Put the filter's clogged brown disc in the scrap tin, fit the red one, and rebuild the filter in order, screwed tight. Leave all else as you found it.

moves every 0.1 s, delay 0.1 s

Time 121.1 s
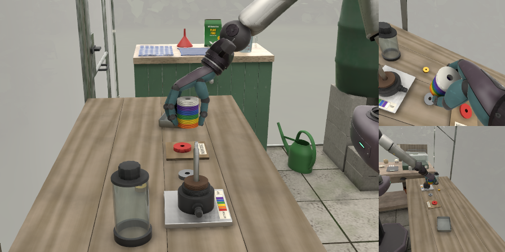C520 R502591494498596472400498500044t515516624i521576625m504576625r487569622l472572609e596482523

R501550504501505501500
R502536500501504501500
R502519500
hold
R501500500500500500500
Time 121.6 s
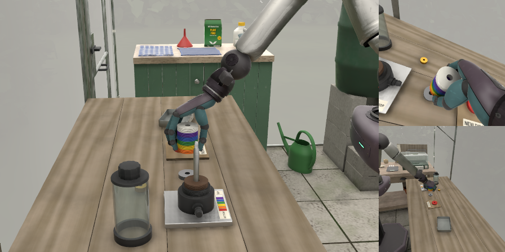C520 R502603495496596473400497504044t515516624i521576625m504576625r487569622l472572609e588489528

R501499500
R501500500
R501508498
R501517496
R500524494
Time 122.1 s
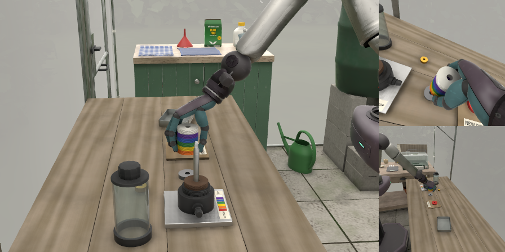C520 R502606494496596473400497504044t515516624i521576625m504576625r487569622l472572609e586491529

R500526494501500500500
R500524495
R501521496
R501517498
R501512499
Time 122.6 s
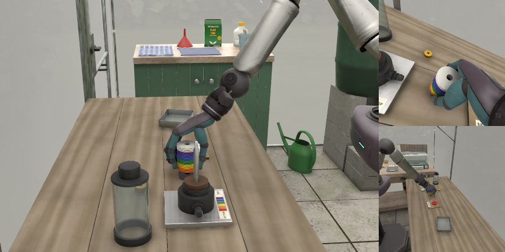C520 R502616492497596473400498504044t515516624i521576625m504576625r487569622l472572609e580497532

R501507500
R501503500t500513498i500492499m500495499
Rt500505500i500497500m500498500
Rt500499500i500501500m500501500r500501500l500501500
Rt500497500i500503500m500503500r500504500l500504500
Rt500495500i500505500m500505500r500506500l500506500
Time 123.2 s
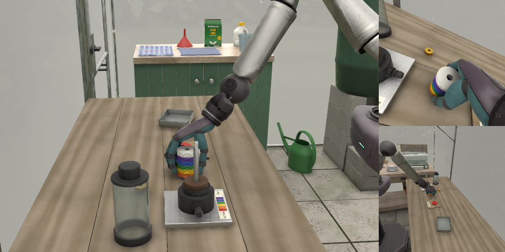C520 R502618492496596473400498504048t515514625i521578626m503578626r487571622l472573609e578499532

Rt500488500i500512500m500512500r500518500l501515500
Rt500491500i500509500m500509500r500515500
Rt500495500r500511499
Rl500502500
Rt500501500
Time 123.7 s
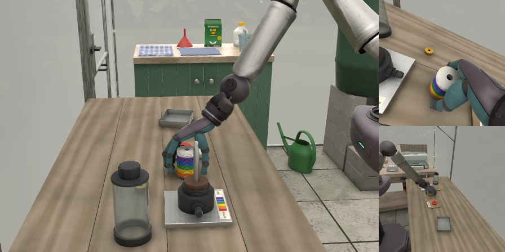C520 R502618492497596473400498504068t515504625i521588626m503588626r487588622l473588609e578499532

Rm501500500l500501500
Rl500502499
hold
hold
Rl500499501
hold
